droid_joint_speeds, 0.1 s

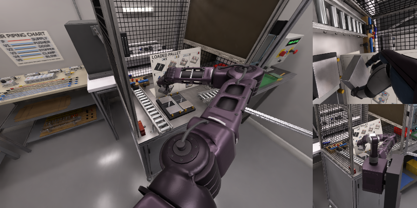R joints 63 110 -77 107 52 -46 16, 330 -605 117, -10 -54 -84, 99 -15 -3, 36, tips 14 6 105, 13 73 105, 5 38 53, -9 35 47, -18 35 43. Torso joints 687. Base. Head -60 43. Camera 91 -76 514, 36 -63 -68, -87 -50 0

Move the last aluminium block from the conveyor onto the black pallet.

[0.02, 0.01, -0.07, -0.01, -0.39, -0.42, 0.69, 0.74, 0.000, 0.000, 0.000, 0.000, 0.000, 0.000, 0.000, 0.000, 0.000, 0.000, 0.000, 0.000, 0.000, 0.000, 0.000, 0.000, 0.000, 0.000, 0.00, 0.00, 0.00]
